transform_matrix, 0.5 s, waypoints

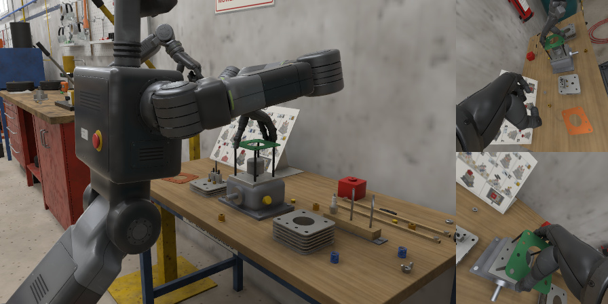R 417 0 965, 0 0 -100, 100 -1 0, 96, tips 16 -20 119, 21 108 123, 4 105 125, -13 107 121, -28 98 106. L 410 364 1114, 0 0 -100, -50 87 0, 21, tips 17 -22 106, 17 -72 107, 6 -44 74, -10 -41 66, -22 -39 60. Base. Camera -352 -892 1233, 58 78 -24, 80 -60 -1
right matrix: 0.008 1.000 0.002 0.417 1.000 -0.008 0.003 0.000 0.003 0.002 -1.000 0.965; gripper: 0.096; thumb: 0.016 -0.020 0.119; index: 0.021 0.108 0.123; middle: 0.004 0.105 0.125; ring: -0.013 0.107 0.121; little: -0.028 0.098 0.106
left matrix: -0.867 -0.498 0.000 0.410 -0.498 0.867 0.001 0.364 -0.001 0.001 -1.000 1.114; gripper: 0.021; thumb: 0.017 -0.022 0.106; index: 0.017 -0.072 0.107; middle: 0.006 -0.044 0.074; ring: -0.010 -0.041 0.066; little: -0.022 -0.039 0.060
base: 0.000 0.000 0.000

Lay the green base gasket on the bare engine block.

right matrix: 0.009 1.000 0.001 0.419 1.000 -0.009 0.006 0.004 0.006 0.001 -1.000 0.970; thumb: 0.014 -0.014 0.120; index: 0.021 0.100 0.125; middle: 0.004 0.102 0.125; ring: -0.013 0.102 0.122; little: -0.028 0.101 0.104
left ring: -0.010 -0.041 0.065; little: -0.021 -0.039 0.059
